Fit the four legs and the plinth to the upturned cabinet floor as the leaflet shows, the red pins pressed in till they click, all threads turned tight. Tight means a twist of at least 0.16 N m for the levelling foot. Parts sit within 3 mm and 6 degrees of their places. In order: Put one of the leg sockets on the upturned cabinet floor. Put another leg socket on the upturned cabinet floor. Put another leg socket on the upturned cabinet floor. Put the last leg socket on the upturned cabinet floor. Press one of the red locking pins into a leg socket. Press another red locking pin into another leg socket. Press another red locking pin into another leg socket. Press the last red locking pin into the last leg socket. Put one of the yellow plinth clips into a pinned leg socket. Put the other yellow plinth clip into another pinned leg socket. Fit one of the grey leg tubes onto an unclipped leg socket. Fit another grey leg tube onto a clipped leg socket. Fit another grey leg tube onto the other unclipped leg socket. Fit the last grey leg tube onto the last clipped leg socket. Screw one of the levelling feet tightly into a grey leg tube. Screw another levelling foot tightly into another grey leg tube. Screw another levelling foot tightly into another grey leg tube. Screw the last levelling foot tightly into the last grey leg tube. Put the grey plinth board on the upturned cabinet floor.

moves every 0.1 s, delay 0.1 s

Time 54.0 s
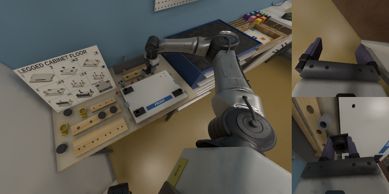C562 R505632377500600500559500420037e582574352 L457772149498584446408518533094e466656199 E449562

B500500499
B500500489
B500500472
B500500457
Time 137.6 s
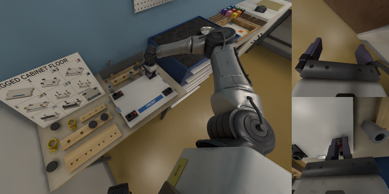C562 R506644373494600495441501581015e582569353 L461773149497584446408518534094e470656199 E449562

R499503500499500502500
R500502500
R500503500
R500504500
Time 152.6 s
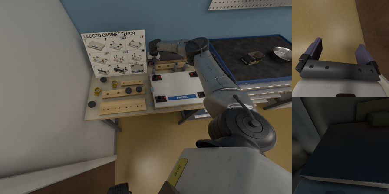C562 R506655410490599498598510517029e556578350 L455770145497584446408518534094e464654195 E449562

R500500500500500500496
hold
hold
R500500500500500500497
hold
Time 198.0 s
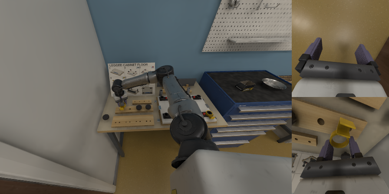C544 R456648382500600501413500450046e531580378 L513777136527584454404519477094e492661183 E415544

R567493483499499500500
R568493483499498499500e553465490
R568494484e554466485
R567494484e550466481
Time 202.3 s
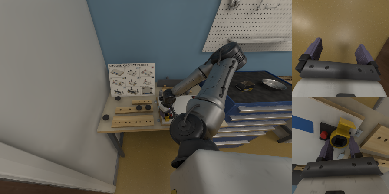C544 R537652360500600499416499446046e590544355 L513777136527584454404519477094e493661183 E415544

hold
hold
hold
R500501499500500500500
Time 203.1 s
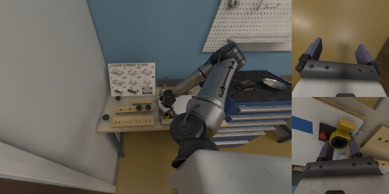C544 R537653360500600499416499445046e590545355 L513777136527584454404519477094e493661183 E415544

hold
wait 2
R500500500500500500510
hold
hold
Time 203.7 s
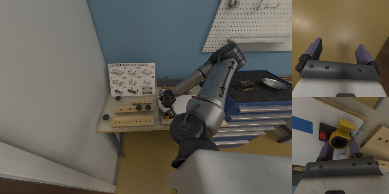C544 R537653360500600499416499445046e590545355 L513777136527584454404518477094e493661183 E415544

hold
hold
R500497501
R500493504501501501500
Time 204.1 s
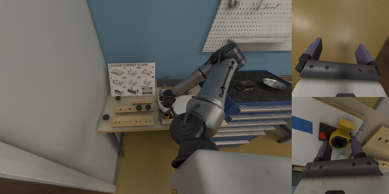C544 R537653360500600499416499446056e590544355 L513777136527584454404518477094e493661183 E415544

R500486517
R500480533e501488493
R499479550e499493497
R499483562e497503504
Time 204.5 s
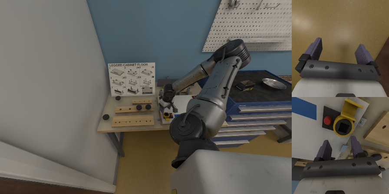C544 R537646370499600500416499446056e591541353 L513777135527584454404518477094e493661183 E415544

R499486567501500500500e494510509
R499488568e493515512
R498488566e489517515
R498488564501501499500e485517517
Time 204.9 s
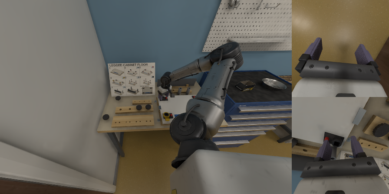C544 R537640398499600500416499446056e589544356 L513777136527584454404518477094e493661183 E415544

R499491552
R500494536
R500498519
R500500507
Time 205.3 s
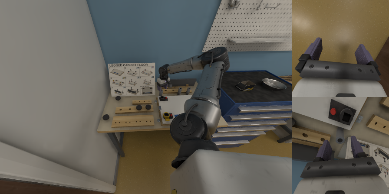C544 R536636417500600500415500447056e583550362 L513777136527584454404518477094e493661183 E415544

hold
hold
R500501500500500500491
R500506501
R499511501500499500500
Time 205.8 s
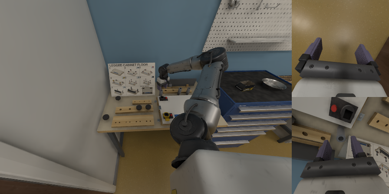C544 R536636418500600501415500447056e582551363 L513777136527584454404518477094e493661183 E415544

R498516501
R498519501
R499522501
R500521501
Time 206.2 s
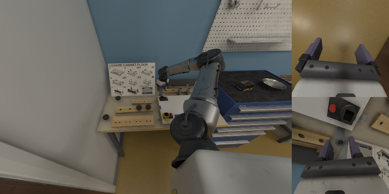C544 R536644418500600501416500446047e579554365 L513777136527584454404518477094e493661183 E415544

R500516500
R500510499
R500505500
hold
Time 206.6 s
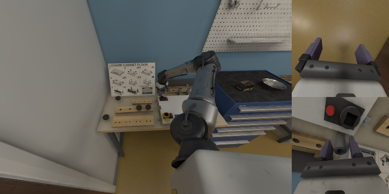C544 R536650418500600501416500446047e578556366 L513777136527584454404518477094e493661183 E415544

hold
hold
R500500500499500500460
R500500500499500500460
R500500500500500500460
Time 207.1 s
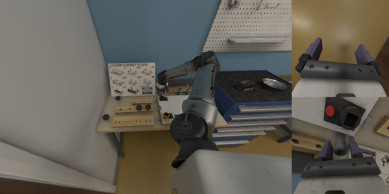C544 R536650419500600500416500446047e577556367 L513777136527584454404518477094e493661183 E415544

hold
R500500500500500500460
R500500500500500500465
hold
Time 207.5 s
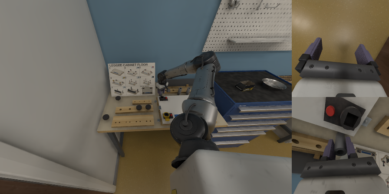C544 R536650419500600500416500446029e577556367 L513777136527584454404518477094e493661183 E415544

hold
R500495500
R500486499
R499473493
R497458483e519480484
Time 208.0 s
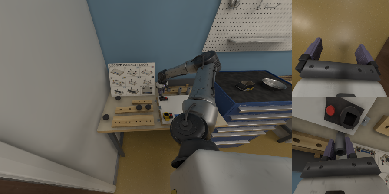C544 R535646418500600500416500446029e580553365 L513777136527584454404518477094e493661183 E415544

R496457477
R496468478
R496483484
hold
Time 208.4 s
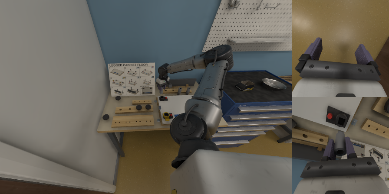C544 R534632410500600501416500446029e585547359 L513777136527584454404519477094e493661183 E415544

R499499499
hold
hold
R501502498
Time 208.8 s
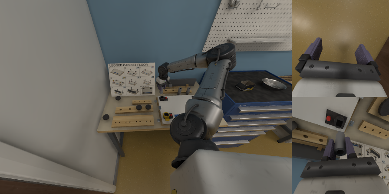C544 R534630408500600500416500446029e586546358 L513777136527584454404518477094e493661183 E415544

R503503495500502500500
R506506491500504500500
R507509489500505500500
R506510490500504500500
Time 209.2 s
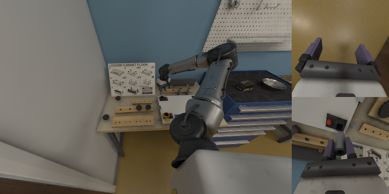C544 R535632406500600500414500449029e587545358 L513777136527584454404518477094e493661183 E415544

R504509493500503500500
R503507497
R501505499
hold
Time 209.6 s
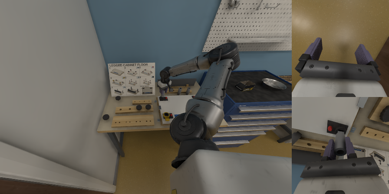C544 R537636403500600500412500453029e587545357 L513777136527584454404518477094e493661183 E415544

hold
R500500500
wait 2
R500500500500501500500
R500500500500502500500
R500501500500504500500
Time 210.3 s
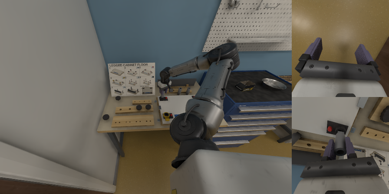C544 R537636403500600500411500454029e587545357 L513777136527584454404518477094e493661183 E415544

R500501500500506500500
R500501500500505500500
R500501500500503500500
R500502500500502500500
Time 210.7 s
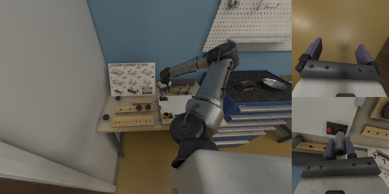C544 R537637403500600500409500460029e587545357 L513777136527584454404518477094e493661183 E415544

R500504500
R500505500
R500506500
R500506500
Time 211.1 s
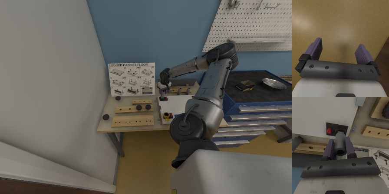C544 R537638403500600500408500461029e586545358 L513777136527584454404518477094e493661183 E415544

R500507500
R500507500
R500508500
R500508500
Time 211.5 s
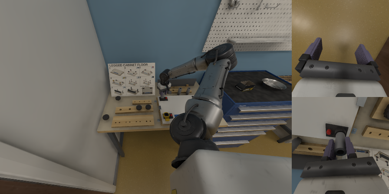C544 R537640403500600500408500461029e586546359 L513777136527584454404518477094e493661183 E415544

R500508500
R500509500
R500511500
R500500499
hold
